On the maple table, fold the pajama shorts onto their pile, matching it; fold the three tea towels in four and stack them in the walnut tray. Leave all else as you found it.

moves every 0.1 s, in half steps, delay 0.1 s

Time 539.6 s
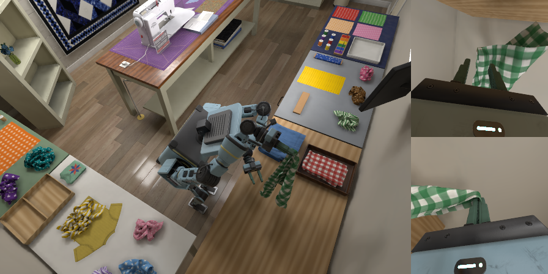C555 R577717373579512440512401495002e484759371 L556841392528507404596499528042e574799501

L507506467498496500500
L507504467
L509502466e493500469
L513502466e493500471
L513502466e497504478
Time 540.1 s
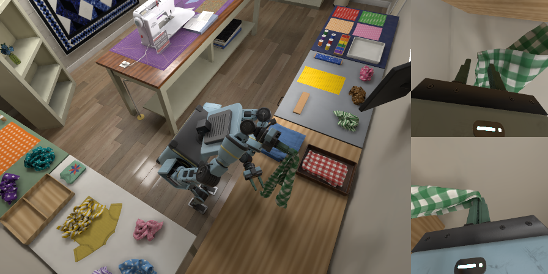C555 R577717373579512440512401495002e484759371 L558842384531506405595500531039e573800494

L511502470500500500497e497506480
R502502500 L509502478e495502481
L506498485
hold
hold
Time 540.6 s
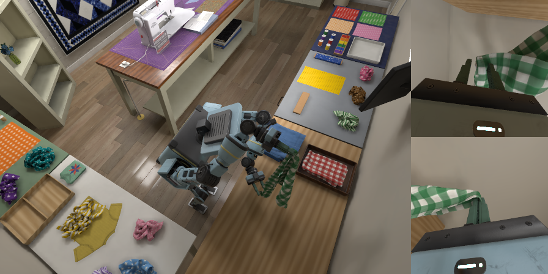C555 R577717373579512440512401495002e484758371 L561842376531505405595500531036e572801489

hold
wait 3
L500500498500500500491
L500500498500500500474
L499500496
L499500496500500500481
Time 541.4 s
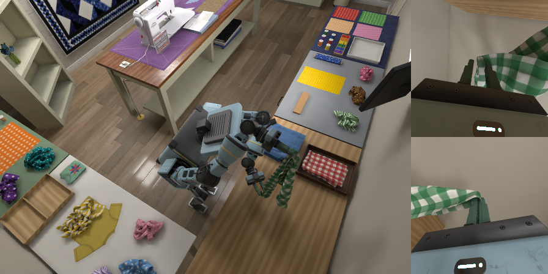C555 R577717373579512440512401495002e484758371 L561842376531505405595500531012e572801489

L499500496
hold
L500500498
hold
hold
hold
